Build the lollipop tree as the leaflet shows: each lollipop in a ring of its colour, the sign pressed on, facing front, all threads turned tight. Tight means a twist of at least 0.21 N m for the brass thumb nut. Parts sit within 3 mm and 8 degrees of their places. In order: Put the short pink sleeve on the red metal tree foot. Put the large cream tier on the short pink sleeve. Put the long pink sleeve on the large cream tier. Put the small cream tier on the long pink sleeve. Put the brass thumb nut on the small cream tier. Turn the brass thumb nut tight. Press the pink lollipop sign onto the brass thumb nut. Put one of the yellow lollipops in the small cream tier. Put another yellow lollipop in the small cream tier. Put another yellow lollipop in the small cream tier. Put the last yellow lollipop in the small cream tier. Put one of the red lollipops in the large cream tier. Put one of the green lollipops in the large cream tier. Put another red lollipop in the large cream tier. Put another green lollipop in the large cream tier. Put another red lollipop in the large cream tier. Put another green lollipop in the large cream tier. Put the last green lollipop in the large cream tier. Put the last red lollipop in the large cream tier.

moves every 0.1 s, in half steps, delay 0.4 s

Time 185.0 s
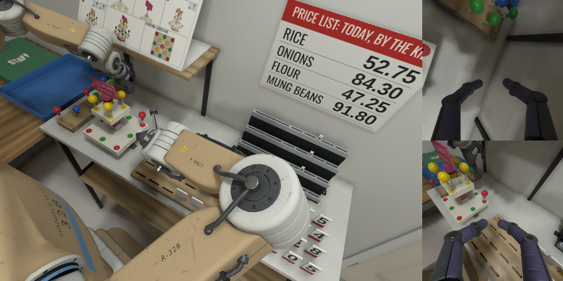C551 R478634369480564574597500526017t500483646i500517646e527561282 L441651447511580560498440580036t500527646i500474647e389570400

L405534467480480495500
L415536465484480497500
L432532471488484497500
L454524481490488498500
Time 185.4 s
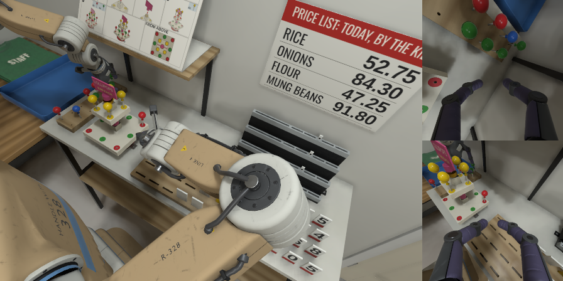C551 R478634369480564574597500526017t500483646i500517646e527561283 L422656448510586550485451586036t500527646i500474647e370572406

L474514490492492498500
L486508496
L495502497498498499500
L497500496
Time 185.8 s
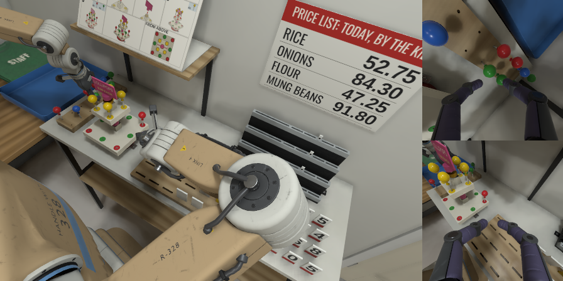C551 R478634369480564574597500526017t500483646i500517646e527561283 L406663442507590542473461588036t500527646i500474647e354576407

hold
hold
hold
hold
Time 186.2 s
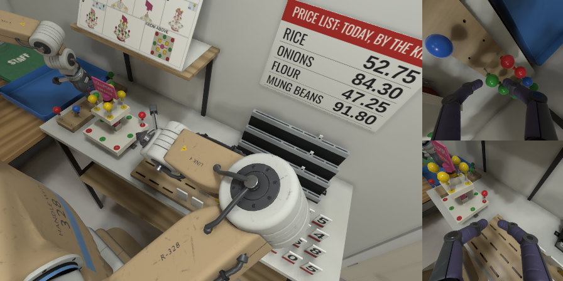C551 R478634369480564574597500526017t500483646i500517646e527561283 L403666442506592539470464588036t500527646i500474647e351578407

hold
L504494497
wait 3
L502506501t500495500i500505500
L505516504
L505512504t500495500i500505500
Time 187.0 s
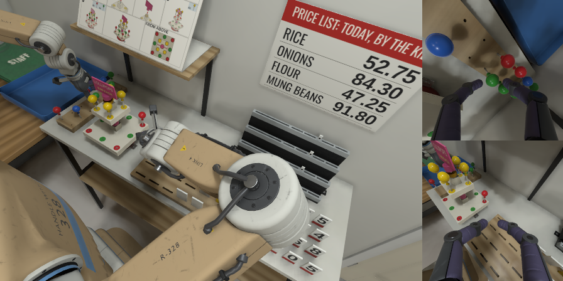C551 R478634369480564574597500526017t500483646i500517646e527561283 L403666442506592539470464588036t500527646i500474647e351578407

Lt500495500i500505500
Lt500495500i500505500
L500496496t500495500i500505500
Lt500499499i500503499
